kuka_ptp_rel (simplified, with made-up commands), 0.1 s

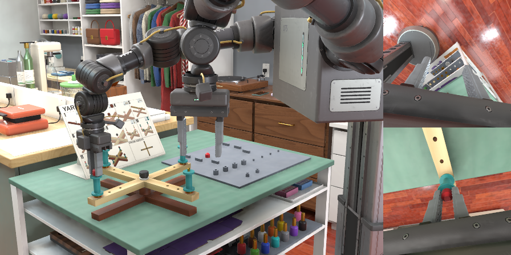R joints 87 5 -117 43 -69 17 90, 660 -177 153, 0 0 -100, -66 75 0, 19. L joints 120 40 -114 134 -71 13 76, 400 260 335, 0 0 -100, 96 -27 0, 60. Torso joints 896. Base. Camera 509 1138 600, -10 -97 -24, -99 11 -1

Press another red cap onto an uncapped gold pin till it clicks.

R: PTP_REL {A1 0.41, A2 0.68, A3 0.65, A4 1.49, A5 -0.35, A6 -0.70, A7 0.53}
R: GRIP(0.3)
L: PTP_REL {A1 0.07, A2 0.07, A3 0.04, A4 0.26, A5 0.01, A6 -0.04, A7 0.20}
